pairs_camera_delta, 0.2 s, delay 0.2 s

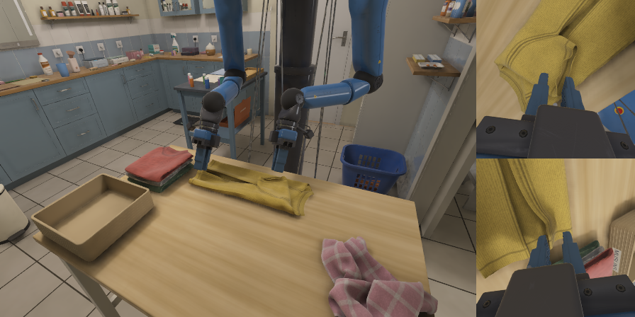R -129 27 795, -21 98 4, -40 -5 -92, 22. L 128 31 748, -21 98 4, -12 -7 99, 22. Base. Camera 1284, -5 -85 -53

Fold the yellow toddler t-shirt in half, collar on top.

R: position x=-1 y=-33 z=-17 rotation rx=+7.4 ry=-4.2 rz=-3.6 | L: position x=-1 y=-35 z=-12 rotation rx=+7.2 ry=-12.9 rz=-4.0 | base forward=+0 left=+0 turn_left=+0.0
